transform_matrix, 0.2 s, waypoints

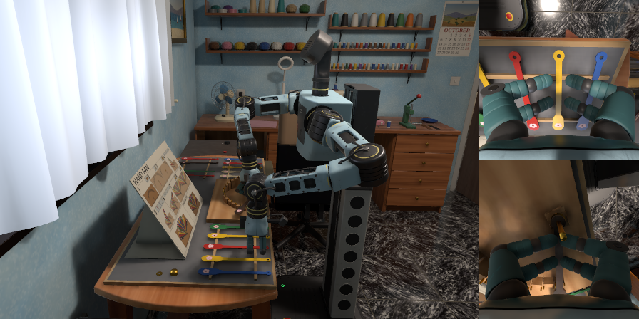R 306 65 43, -10 3 -99, -93 35 11, 1, tips 19 -9 108, 19 8 108, -19 9 108, -19 -9 108. L 297 460 44, 0 0 -100, 0 100 0, 14, tips 19 15 109, 19 -15 109, -19 -15 109, -19 15 109. Base. Camera 320 1376 662, 3 -95 -32, -100 -3 1
right matrix: -0.352 -0.930 -0.103 0.306 -0.936 0.350 0.035 0.065 0.004 0.108 -0.994 0.043; gripper: 0.001; thumb: 0.019 -0.009 0.108; index: 0.019 0.008 0.108; middle: -0.019 0.009 0.108; ring: -0.019 -0.009 0.108
left matrix: -1.000 -0.003 0.001 0.297 -0.003 1.000 -0.001 0.460 -0.001 -0.001 -1.000 0.044; gripper: 0.014; thumb: 0.019 0.015 0.109; index: 0.019 -0.015 0.109; middle: -0.019 -0.015 0.109; ring: -0.019 0.015 0.109
base: 0.000 0.000 0.000

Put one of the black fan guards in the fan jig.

right matrix: -0.352 -0.930 -0.102 0.306 -0.936 0.351 0.036 0.065 0.002 0.108 -0.994 0.039; gripper: 0.000; thumb: 0.019 -0.008 0.107; index: 0.019 0.005 0.106; middle: -0.019 0.004 0.104; ring: -0.019 -0.004 0.104
left matrix: -1.000 -0.003 0.000 0.297 -0.003 1.000 -0.002 0.460 0.000 -0.002 -1.000 0.044; index: 0.019 -0.016 0.109; middle: -0.019 -0.016 0.109; ring: -0.019 0.016 0.109
